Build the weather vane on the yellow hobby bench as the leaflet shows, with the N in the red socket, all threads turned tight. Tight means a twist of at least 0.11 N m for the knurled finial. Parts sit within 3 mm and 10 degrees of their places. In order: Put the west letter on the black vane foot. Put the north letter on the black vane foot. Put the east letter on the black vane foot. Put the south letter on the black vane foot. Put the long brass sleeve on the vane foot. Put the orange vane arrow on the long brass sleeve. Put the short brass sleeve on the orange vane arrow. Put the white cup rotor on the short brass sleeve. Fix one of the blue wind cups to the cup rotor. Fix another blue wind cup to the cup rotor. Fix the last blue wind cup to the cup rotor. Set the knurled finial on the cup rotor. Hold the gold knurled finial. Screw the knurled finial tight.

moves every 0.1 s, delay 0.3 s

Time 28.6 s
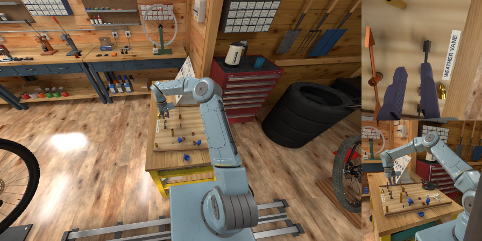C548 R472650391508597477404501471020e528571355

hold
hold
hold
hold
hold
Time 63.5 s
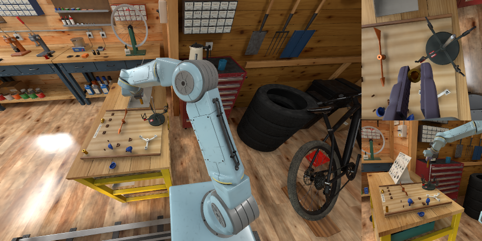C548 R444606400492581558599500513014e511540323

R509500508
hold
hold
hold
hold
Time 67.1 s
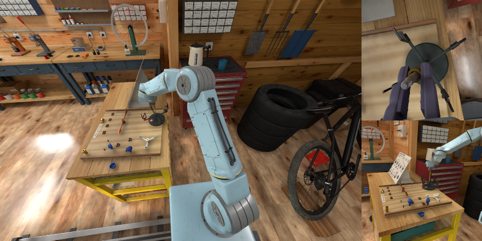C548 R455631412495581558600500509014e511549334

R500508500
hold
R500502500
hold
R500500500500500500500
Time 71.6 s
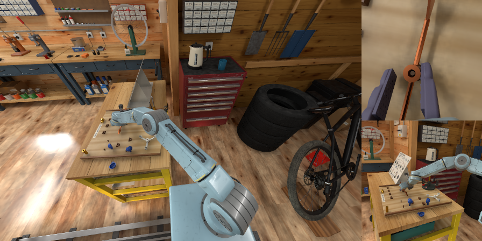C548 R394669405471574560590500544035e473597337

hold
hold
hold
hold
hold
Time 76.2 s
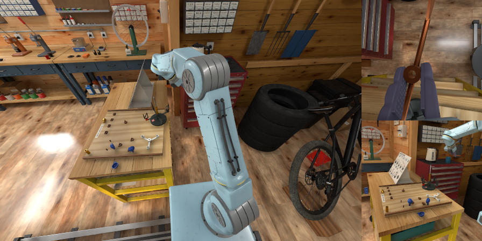C548 R510597402563575520530500405019e516537322

B500554500
B500559500
B500563500
B501566499
B501568499
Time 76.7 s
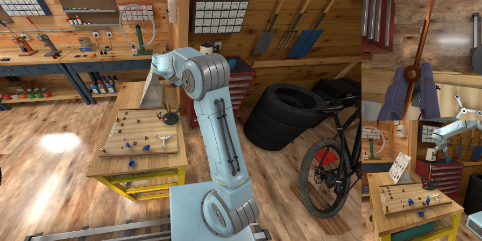C548 R510597402563575520530500405019e518537322

B500568500
B500567500
B500565500
B500561500
B500557500
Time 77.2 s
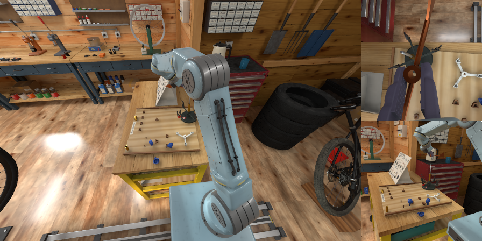C548 R510597402563575520530500405019e519537322

B500552500
B500545500
B500538500
B500530500
B500522500
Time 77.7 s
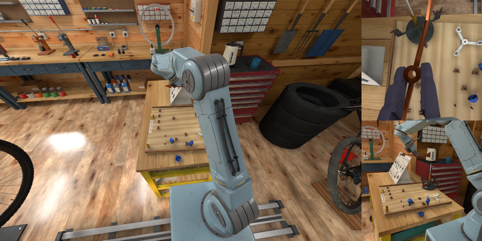C548 R510597402563575520530500405019e518537322

B500513500
hold
hold
hold
hold
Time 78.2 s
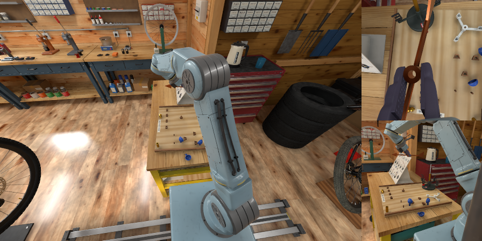C548 R510597402563575520530499405019e516537322

hold
hold
R512501504500502500500
R524503509500505500500
R537506515500514500500
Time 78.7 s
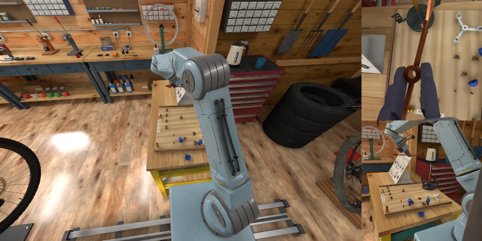C548 R510597402563575520530500405019e515537322

R543508518500524500500
R546510520500529500500
R547511521500530500500
R545512520500530500500
R542512519500529500500
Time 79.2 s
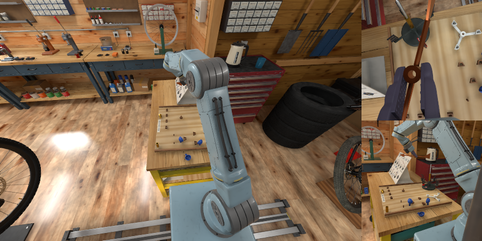C548 R527600408566575502504499400019e518542329

R536512516500524500500
R530512513500520500500
R526511510500517500500
R522513508500512500500
R518515505500507500500
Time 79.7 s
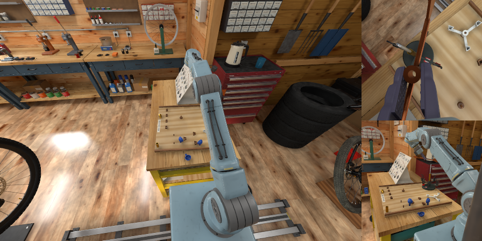C548 R549607418558575470454499411019e525564350

R510510502
R503503500501501500500
R500500500
hold
hold
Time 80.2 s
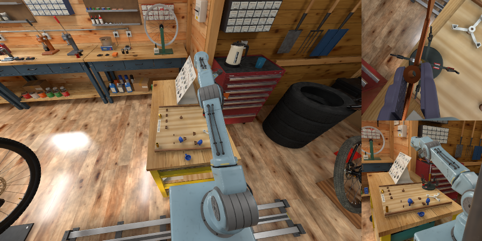C548 R558613421552576461441499419019e532580360

R501500499
R503500498
R505501498499500499500
R505501498
R505502498
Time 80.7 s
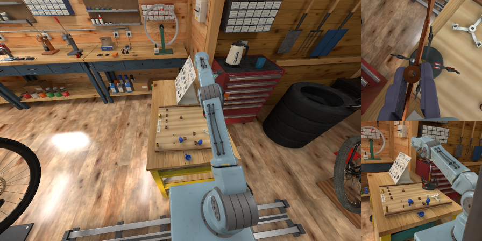C548 R558613421552576461441500420019e532579359

R505501498
R505501498
R505501498500499499500
R504501498
R502502499500500500500
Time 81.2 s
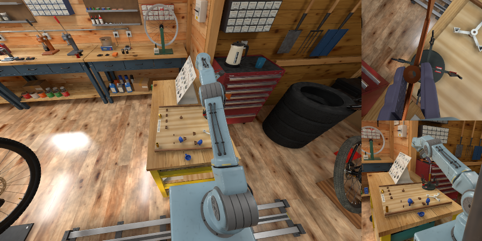C548 R561614420553575460440500420019e533577358

R501503500
R500504500
R499505500
R500506500
R500506500
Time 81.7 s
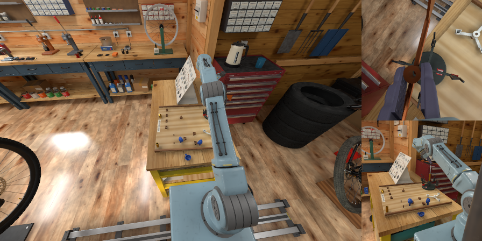C548 R563615419554575461441500419019e534575357

R500505500
R500505500
R500506500
R500505500
R499504500
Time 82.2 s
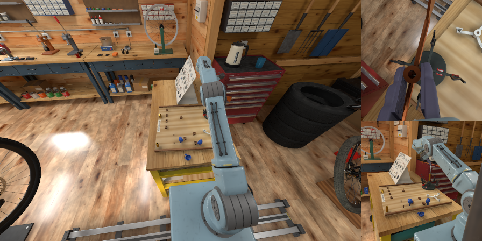C548 R563618419554575461441500419019e534575358

hold
hold
R500507500
R500515500
R499522500
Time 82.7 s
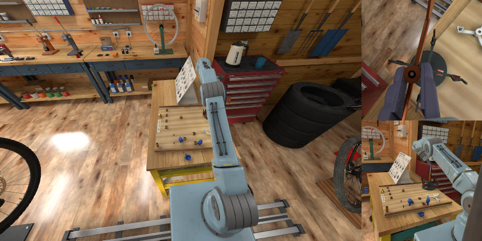C548 R563620419554575461441500419019e534576358

R499524500
R499525500
R500524500
R500519500
R499512500
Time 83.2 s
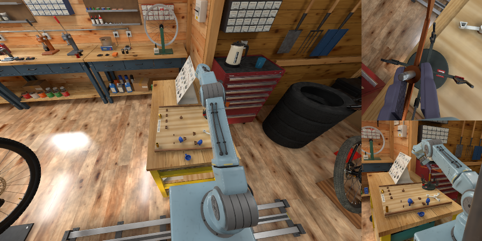C548 R563630419554574460441500419019e534577359

R499505500
hold
R500501500
hold
R500501500500500500510
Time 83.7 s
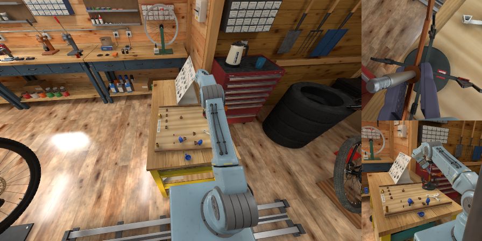C548 R563637419554575461441500419019e534580360

R500501500500500500508
hold
R500500500
hold
R499499499
R497498499
R492490504
R485482508
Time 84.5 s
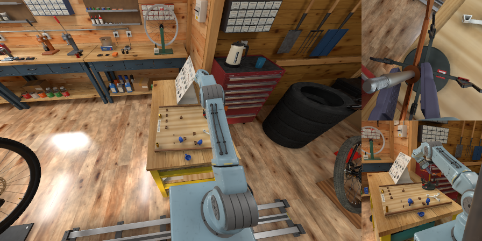C548 R563637419554575461441500419027e534580360

R474481501500499500500
R466485491500496500504e484480490
R466492484500491501500
R471500481500486501500
R473504480501482501500
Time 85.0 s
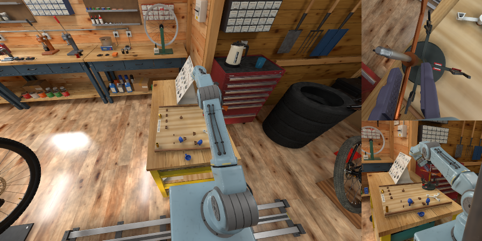C548 R556632420554575461441500419027e530580359

R471506479501476502500
R470507477500472502500
R469508475500470502500
R468509474500469502500
R468510474500468503500
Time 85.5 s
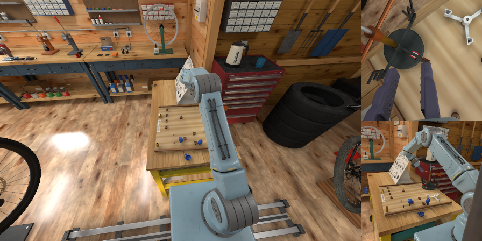C548 R539631411562576479467500406031e523560347

R468511475500468503500
R469512475500469502500
R468512474499469502500
R468512474499469502500
R468512474499469502500
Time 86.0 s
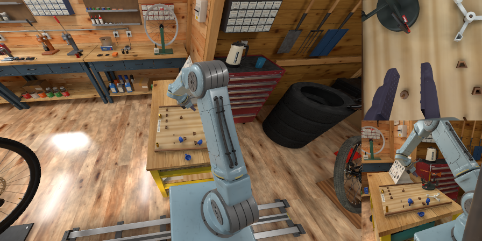C548 R522636397560579516525500403031e519544332

R467513474498469502500
R467513473498468501500e497492488
R467513472498468501500
R467514472498469501500
R466514472498469501500
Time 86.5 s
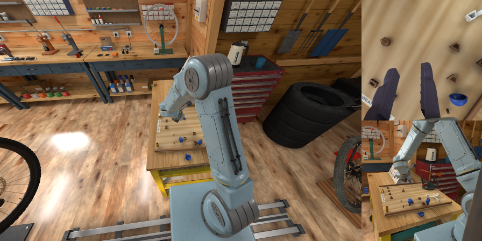C548 R504643383539581544575500434031e516536321

R466514472497469501500
R467515472497468501500
R467516472498469500500
R466518471498474500500
R466519471498480500500
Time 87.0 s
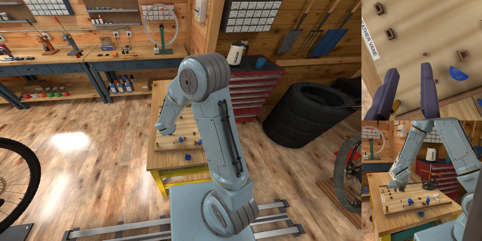C548 R486650367507583555599500488031e513535317

R474518479499489500500
R484515488500496500500
R492508495
R497502499
hold
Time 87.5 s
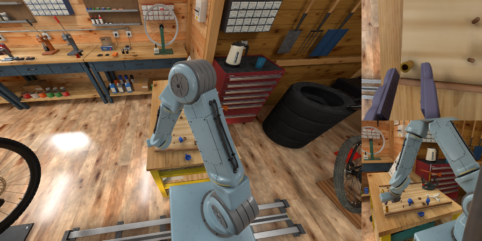C548 R469660353485585550596500530031e507540321

hold
hold
hold
R501500501
hold
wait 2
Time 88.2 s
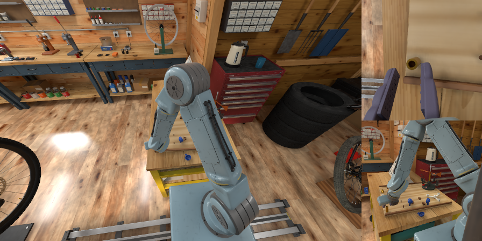C548 R467662351484585550595500530031e504542322

R498509502
R496516504
R495516505
R495511503
R497506502
hold
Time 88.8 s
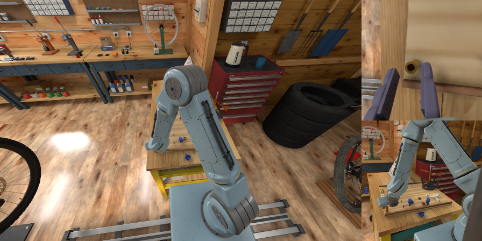C548 R466665352484585550595500530031e503545325

hold
R500499499500500500469
hold
R500500500
hold
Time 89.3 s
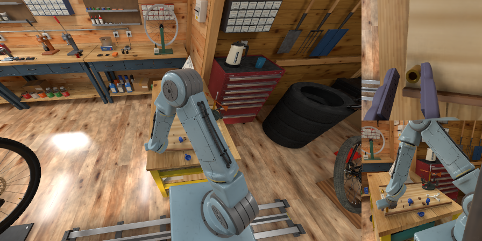C548 R465668354484585550595500530031e501548327

hold
hold
hold
hold
R500488501
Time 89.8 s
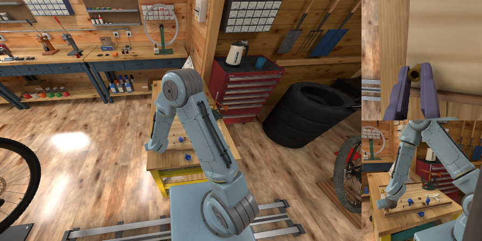C548 R465668353484585550595500530014e501548327

R501473504
R503460509500502500500
R505455516500505500500
R506454522500507500500
R507456525500507501500e523480482
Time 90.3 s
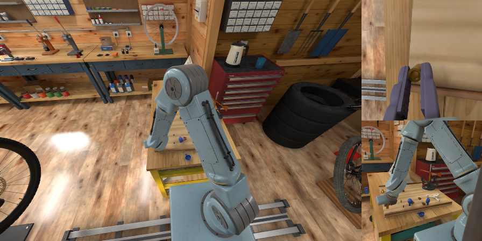C548 R465661355484585550595500530014e503543323

R509458530500509500500e526486491
R511460533500510500500e521490493
R510460536500509500500e517493495
R512462538501509499500e516496501
R513466541501509499500
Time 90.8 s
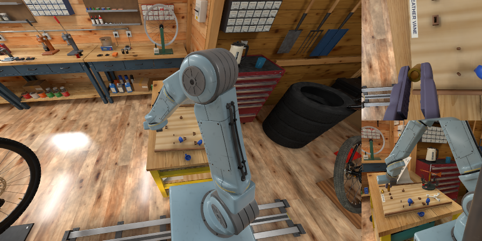C548 R469637368491585552599500516014e514530311

R512469542500509500500
R512471543500509500500
R513473543500509500500
R510480535500507500500
R508487527501504500500
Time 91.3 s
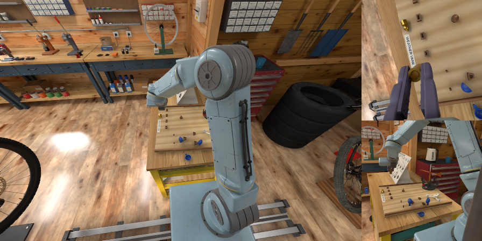C548 R476617390501585553600500499014e523529312

R504493515
hold
hold
R500500500
hold
